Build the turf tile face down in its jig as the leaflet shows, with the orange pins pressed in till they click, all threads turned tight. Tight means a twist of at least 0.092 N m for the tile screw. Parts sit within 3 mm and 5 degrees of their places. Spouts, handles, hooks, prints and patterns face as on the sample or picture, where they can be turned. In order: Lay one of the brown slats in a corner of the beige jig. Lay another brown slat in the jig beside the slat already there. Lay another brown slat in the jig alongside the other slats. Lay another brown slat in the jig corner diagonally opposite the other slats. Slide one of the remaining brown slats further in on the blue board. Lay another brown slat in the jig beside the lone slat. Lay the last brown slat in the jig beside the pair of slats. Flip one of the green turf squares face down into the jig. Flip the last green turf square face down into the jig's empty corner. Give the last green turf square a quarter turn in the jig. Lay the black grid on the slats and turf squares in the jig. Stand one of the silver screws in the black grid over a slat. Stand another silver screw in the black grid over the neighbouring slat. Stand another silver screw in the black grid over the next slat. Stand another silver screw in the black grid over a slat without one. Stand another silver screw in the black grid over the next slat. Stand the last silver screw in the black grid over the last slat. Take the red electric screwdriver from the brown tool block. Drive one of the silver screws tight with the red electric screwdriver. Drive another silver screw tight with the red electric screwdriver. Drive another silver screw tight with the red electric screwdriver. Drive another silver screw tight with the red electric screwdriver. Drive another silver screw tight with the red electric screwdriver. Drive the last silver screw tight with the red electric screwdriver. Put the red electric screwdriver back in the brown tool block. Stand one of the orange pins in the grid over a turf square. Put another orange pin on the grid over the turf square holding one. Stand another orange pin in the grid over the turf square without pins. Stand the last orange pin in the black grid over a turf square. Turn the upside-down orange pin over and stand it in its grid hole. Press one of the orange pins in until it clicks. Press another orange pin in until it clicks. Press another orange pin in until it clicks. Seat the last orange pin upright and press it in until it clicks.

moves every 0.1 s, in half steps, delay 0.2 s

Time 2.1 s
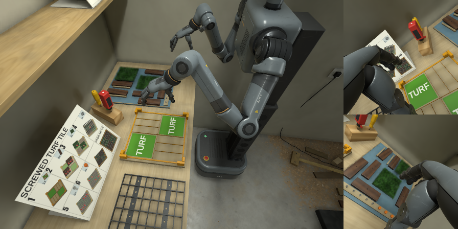C551 R515638488500600499400500509096t517487622i529606624m506607625r482607621e588659510 L487634382500600501600500491096t517513622i529394623m506393625r482393621e574644354

hold
B500500504
B499500515
B498500532
L502500497 B497500547
R501498494 L504500493 B496500559
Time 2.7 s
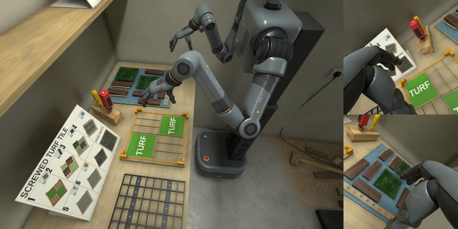C551 R514638486500600499400500506096t517487622i529606624m506607625r482607621e587659510 L488634379500600501600500494096t517513622i529394623m506393625r482393621e576644353

B496500566
B496500571
L502498501 B496500572
B495500571
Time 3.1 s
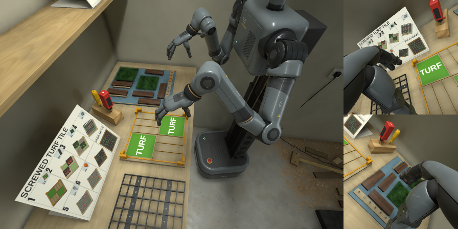C551 R511638466501600499401500488096t517487622i529606624m506607625r482607621e579659504 L505634356500600501599500512096t517513622i529394623m506393625r482393621e594644348

B496500565
B496500556
B497500544
L496500502 B498500530
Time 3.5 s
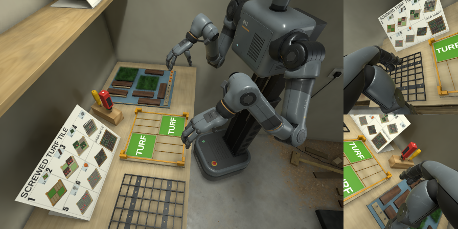C551 R512638444501600499405500468096t517487622i529606624m506607625r482607621e571659495 L529634335499600501595500532096t517513622i529394623m506393625r482393621e618644346

L495500504 B499500514
R497502505 L494500503
L496500502
hold
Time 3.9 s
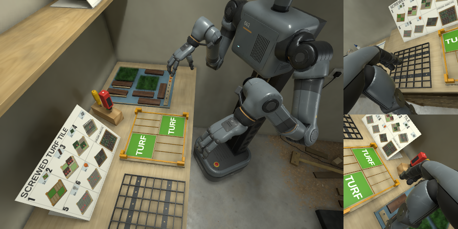C551 R514638436501600500408500461096t517487622i529606624m506607625r482607621e567659490 L539634329499600501592500539096t517513622i529394623m506393625r482393621e629644346

hold
hold
hold
hold
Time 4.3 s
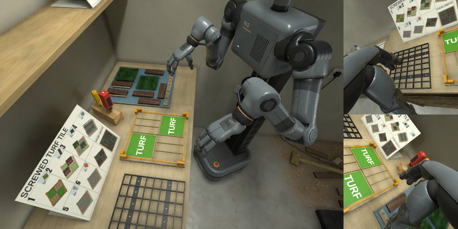C551 R513638437501600499408500461096t517487622i529606624m506607625r482607621e568659490 L538634330499600501592500538096t517513622i529394623m506393625r482393621e629644346

hold
hold
Rr501487501
Rr503461495
Rr505439469
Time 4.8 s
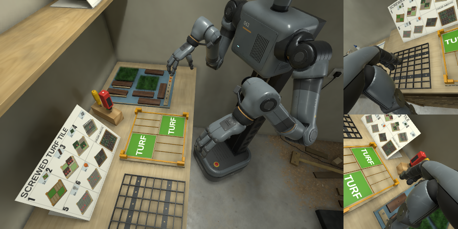C551 R513638437501600499408500461096t517487622i529606624m506607625r482607621e568659490 L538634330499600501592500538096t517513622i529394623m506393625r482393621e629644346

Rr504448452
Rr501473452
hold
Rr500500490
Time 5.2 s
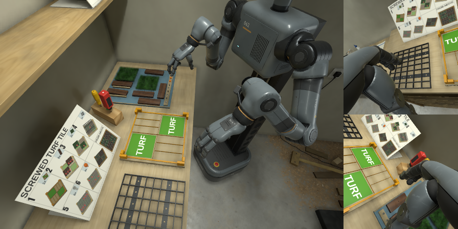C551 R514638437501600499408500461096t517487622i529606624m506607625r487546595e568659490 L538634329499600501592500539096t517513622i529394623m506393625r482393621e629644346

Rr500500497
R497504501500502500500
R488514505502508497500e496500507
R475532511503520490500e489498515
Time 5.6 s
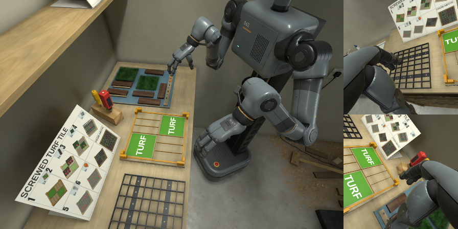C551 R513638437501600499408500461096t517487622i529606624m506607625r487540567e568659490 L538634329499600501592500539096t517513622i529394623m506393625r482393621e629644346

R459552518504534486500e484498523
R441572530506548482500e479496532
R425586549508560482500e475492539
R416596574507574483500e473490547
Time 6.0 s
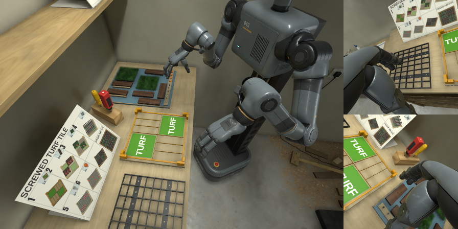C551 R507647440509600501402509480096t517487622i529606623m506607625r487540567e566659493 L538634329499600501592500539096t517513622i529394623m506393625r482393621e629644346

R408602599507584488500e472488553
R405602625509592492500e470484556
R407594649511598497500e470478556
R415582671511602504500e470476556
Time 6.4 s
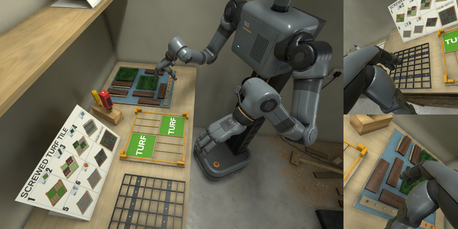C551 R489669457522598499409521536096t517487622i529606623m506607625r487540567e560657503 L538634329499600501592500539096t517513622i529394623m506393625r482393621e629644346

R427566682513600510500e473474554
R443548682514594512500e474472549
R458534672514586515500e477472544
R474522653514576515500e481476537
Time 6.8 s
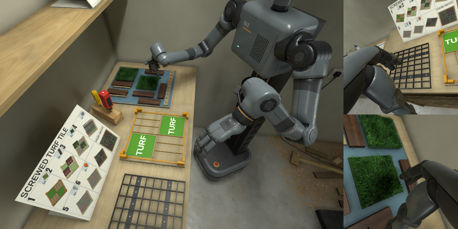C551 R472686494516598493458513590096t517487622i529606623m506607625r487540567e554652515 L538634329499600501592500539096t517513622i529394623m506393625r482393621e629644346

R484510627513562514500e485480530
R492504594510546510500e490484522
R498500556508528507500e495490513
R500500523
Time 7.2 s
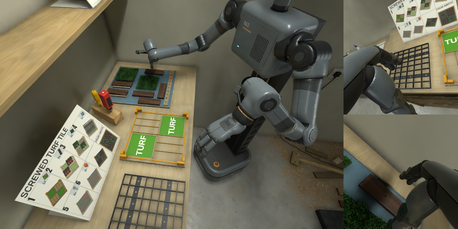C551 R466690525503600497509502600096t517487622i529606623m506607625r487540567e549647523 L538634330499600501592500538096t517513622i529394623m506393625r482393621e629644346

R501500505502502501500
hold
hold
R500512500t500501500i500499500m500499500
R500528500t500506502i499494501m500493500
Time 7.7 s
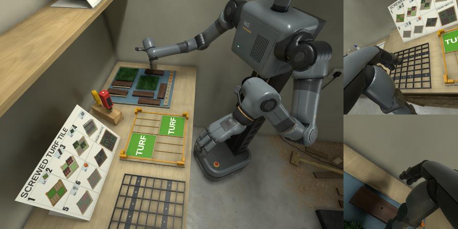C551 R466690530501600500517500598096t517487622i529606623m506607625r487540567e549645525 L538634329499600501592500539096t517513622i529394623m506393625r482393621e628644346

R500542500t500512502i499489501m500488500
R498546499t500514502i499486501m500488500
R500542500t500511500i499487500m500488500
R500532500t500509499i499488500m500488500
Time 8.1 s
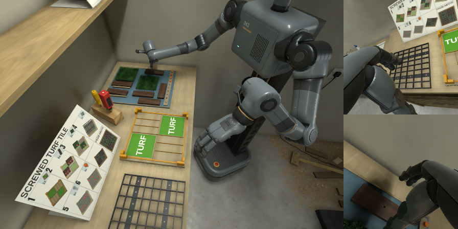C551 R466694530501600500517500598096t517490623i529602624m506603625r487540567e549646523 L538634330499600501592500539096t517513622i529394623m506393625r482393621e629644346

R500518500t500509499i500496500m500490500
Rt500505500i500496500m500495500
Rt500506500i500497500m500498500
Rt501519498i499489499m500492498r500500498
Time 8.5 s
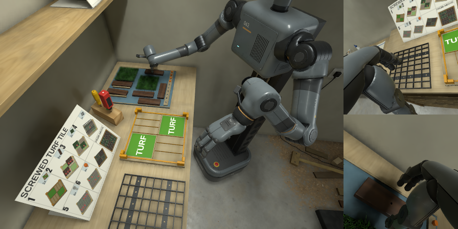C551 R465703530501600500517500599063t517506623i527585625m506586625r487540567e549647522 L538634329499600501592500539096t517513622i529394623m506393625r482393621e629644346

R502502501t500504500i500498500m500498500r500500499
R500510500t500497500i500502500r500500501
R501518498502498501500t499491501m500503501r500500501
R499524497
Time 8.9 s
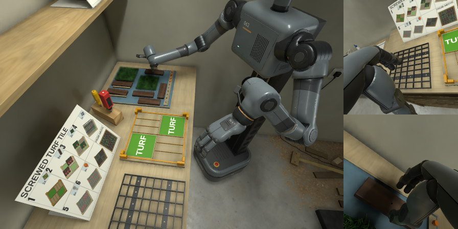C551 R466703530501600500517500599043t518520623i526578624m506580624r487540566e549647522 L538634329499600501592500539096t517513622i529394623m506393625r482393621e629644346

R501526498m500501500
R501524498
R500518500
R500510500
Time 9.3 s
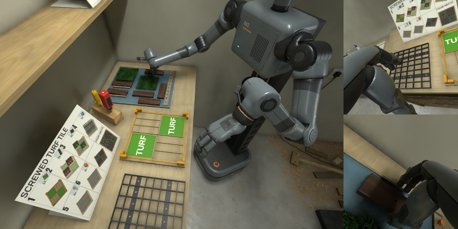C551 R466707530500600500516500599055t517511624i527583625m506582625r487540567e549647521 L538634329499600501592500539096t517513622i529394623m506393625r482393621e629644346

hold
R500500500
hold
Rt500503500i500497500m500497500
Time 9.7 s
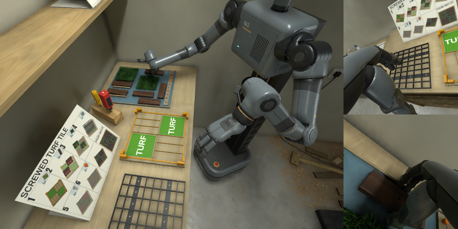C551 R466710530500600500516500599056t517511624i527583625m506583625r487540567e549648520 L538634329499600501592500539096t517513622i529394623m506393625r482393621e629644346

Rt500509500i499492500m500492500
Rt500512500i499488500m500488500
Rt500500499i500501500m500501500
Rt501504499i500500499m500500499r500500499
Rt501510498i500498499m500498498r500500497
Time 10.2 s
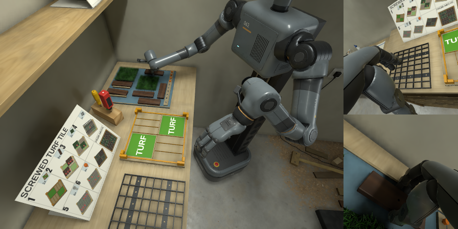C551 R466710530500600500516500599044t517516624i526576625m506576625r487540567e549648520 L538634330499600501592500539096t517513622i529394623m506393625r482393621e629644346

Rt501512498i500494499m500494498
Rm500495499r500500497
Rt500511499i499492500m500493499r500500497
Rr500500497
Rr500500497
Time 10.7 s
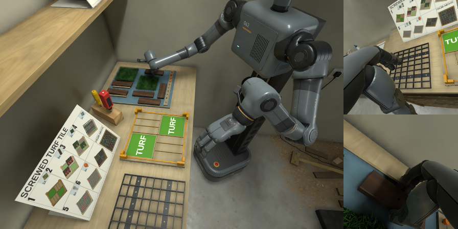C551 R466710530500600500516500599043t517518623i526578624m506578624r487540564e549648520 L538634329499600501592500539096t517513622i529394623m506393625r482393621e629644346

R501498498t501513498i500494499r500500497
R501484498500498500500
R500464496500496500500r500501497
R505446480500484500500e510496522
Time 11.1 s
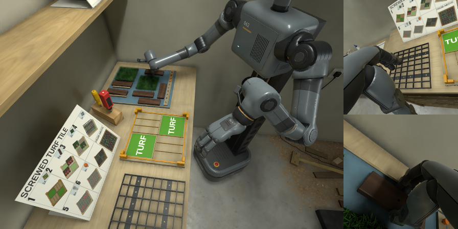C551 R466710530500600500516500599043t516517623i526576625m506577624r487540560e549648520 L538634329499600501592500539096t517513622i529394623m506393625r482393621e629644346

R509440461500472500500
R511446449500466500500r500501499
R511456442500464500500
R511468437501462498500
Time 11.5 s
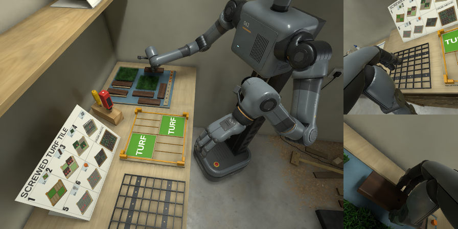C551 R466700525500600500505500600043t516517623i526577625m506577624r487541557e552647524 L538634330499600501592500539096t517513622i529394623m506393625r482393621e629644346

R511478433501462498500
R513486429500462500500e509500508
R513490426498462499500e507498508
R513492426498464499500e502500504
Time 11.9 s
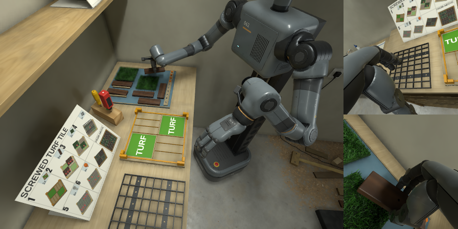C551 R469693512501600501477499597043t516517623i526577625m506577624r487542557e555648526 L538634329499600501592500539096t517513622i529394623m506393625r482393621e629644346

R513492426500464500500
R513492426500462500500
R513492426500462500500
R513492426500462500500
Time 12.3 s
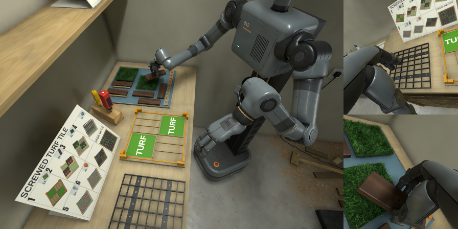C551 R472691496501600501451500587043t516517623i526577625m506577624r487542557e556648527 L538634330499600501592500539096t517513622i529394623m506393625r482393621e629644346

R514492425498462499500e492496498
R514492425497464501500e489496498
R513492426499464502500
R513492426500462500500
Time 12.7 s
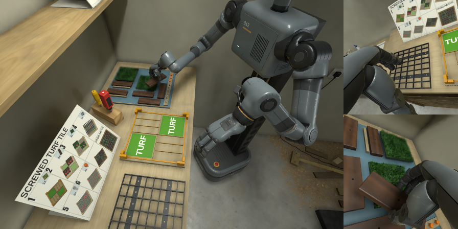C551 R475689479501600501428500569043t516517623i526577625m506577624r487542557e555648526 L538634329499600501592500539096t517513622i529394623m506393625r482393621e629644346

R513492426500462500500
R514492427498462499500
R513490426498462499500
R514492425500462500500e477494487
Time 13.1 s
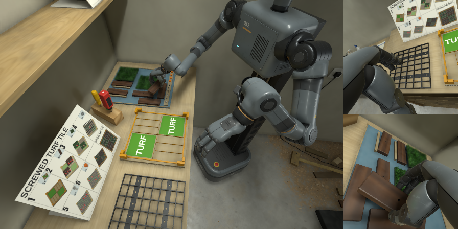C551 R478688463500600501411500546043t516517623i526577625m506577624r487542557e553648524 L538634329499600501592500539096t517513622i529394623m506393625r482393621e629644346

R514492425500464500500e476492486
R514492427500464500500t502513498r500501500
R514492425498462499500
R514492425498462499500
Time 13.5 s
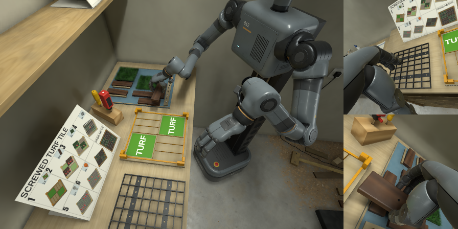C551 R480686447500600501402500520043t516517623i526577625m506577624r487542557e548647521 L538634329499600501592500539096t517513622i529394623m506393625r482393621e629644346

R514490425500462500500
R514490425500462500500
R514490425498462499500e472490472
R514492425498464499500e472488472
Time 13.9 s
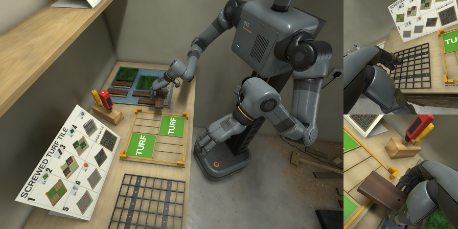C551 R483684430500600501400500491043t517517623i526577625m506577624r486543556e543646515 L538634329499600501592500539096t517513622i529394623m506393625r482393621e629644346

R514490425500462500500
R514490425500462500500
R514490425498462499500
R515492426498462499500
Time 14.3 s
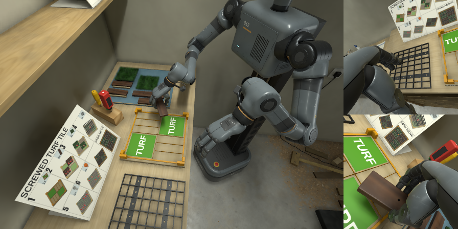C551 R486683414500600501407501463043t517517623i526577625m506577624r486543556e537644508 L538634329499600501592500539096t517513622i529394623m506393625r482393621e629644346

R514490425498464499500
R515490423500464500500
R514490425500462500500
R514490425498462499500e474474453
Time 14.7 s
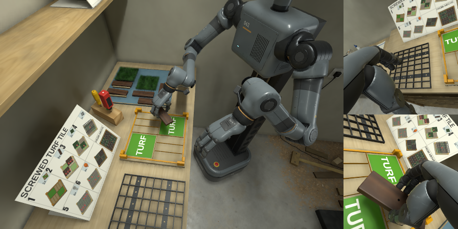C551 R490681397501600501421501439043t517517623i526577625m506577624r486543557e532641499 L538634329499600501592500539096t517513622i529394623m506393625r482393621e629644346

R514490425497462501500e475472451
R514490425499464502500
R514490425500464500500
R514488425498462499500
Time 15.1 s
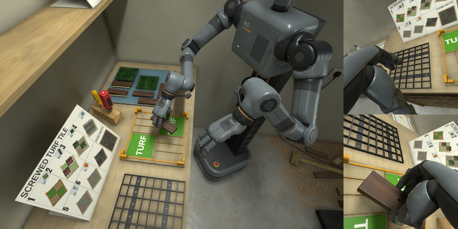C551 R492679381500600501442501419043t517517623i526577625m506577624r486543557e527636488 L538634329499600501592500539096t517513622i529394623m506393625r482393621e629644346

R515490423498462499500
R515490423500462500500
R514490427500464500500
R511490442498472499500
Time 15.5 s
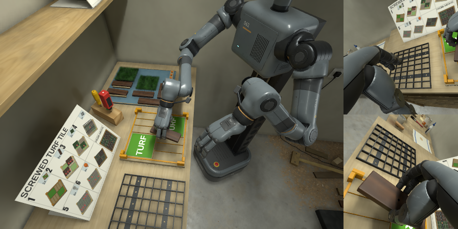C551 R495677364500600501467501406043t517517623i526577625m506577624r486543557e524629474 L538634329499600501592500539096t517513622i529394623m506393625r482393621e629644346

R508494458498480499500
R505496480499488502500
hold
hold
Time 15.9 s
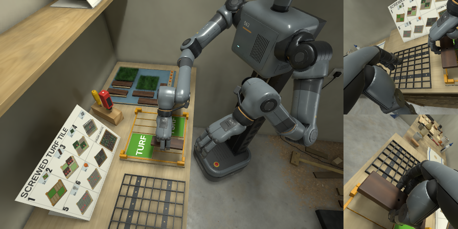C551 R497676351501600501488501401043t517517623i526577625m506577624r486543557e525621460 L538634329499600501592500539096t517513622i529394623m506393625r482393621e629644346

hold
hold
hold
R497500501
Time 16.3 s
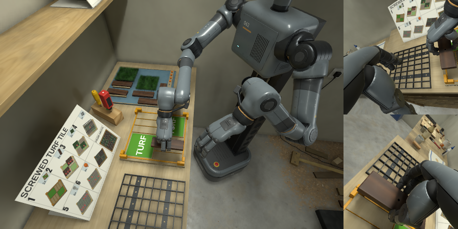C551 R498676351500600501490501400043t517517623i526577625m506577624r486543557e526621459 L538634330499600501592500539096t517513622i529394623m506393625r482393621e629644346

hold
hold
R502498501
hold
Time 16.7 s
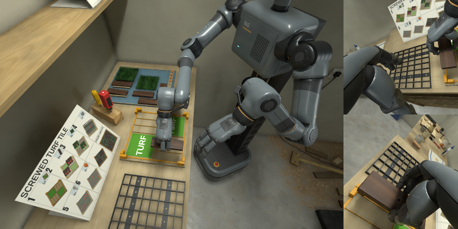C551 R497676351500600501490501400043t517517623i526577625m506577624r486543557e526621459 L538634329499600501592500539096t517513622i529394623m506393625r482393621e629644346

R500502500 L500504500
R500514500e497512501 L500514500e500516500
R500530500e497530501 L500530500e498532499
R500546500e500542500 L500544500e502544501
R500554500e503544499 L500554500e507546504
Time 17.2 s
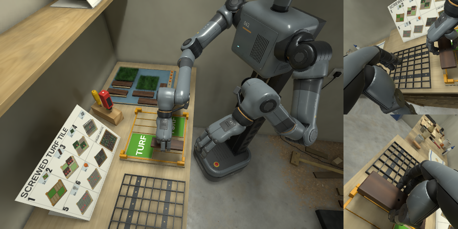C551 R497677351500600501490501400043t517517623i526577625m506577624r486543557e525621459 L538636329499600501592500539096t517513622i529394623m506393625r482393621e629645346

R500548500e501544498 L500548500e503544502
R502540501e500542500 L502540501e500542500
R502536501e500540500 L502538501e500540500
R499538502e500540500 L499538502e500540500
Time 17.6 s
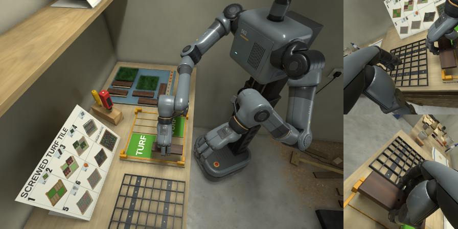C551 R497688351500600501490501400043t517517623i526577625m506577624r486543557e526631459 L538646329499600501592500539096t517513622i529394623m506393625r482393621e630655347

R500538500e500540500 L499538502e498540499
R500534500e497538501 L500536500e497540498
R500522500e496532502 L500524500e493534496
hold
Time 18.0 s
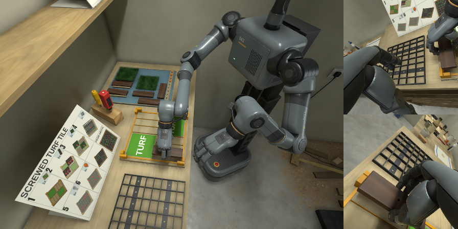C551 R497697351500600501490501400043t517517623i526577625m506577624r486543557e526640459 L538655330499600501592500539096t517513622i529394623m506393625r482393621e629664347

hold
hold
hold
hold
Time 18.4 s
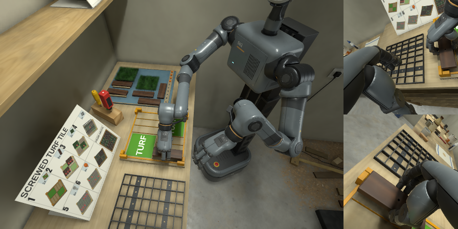C551 R497699351500600501490501400043t517517623i526577625m506577624r486543557e525644459 L538658329499600501592500539096t517513622i529394623m506393625r482393621e628668346

R499510502499500497500
R496520502498500496500
R496528502498500496500
R499530502 L502500501
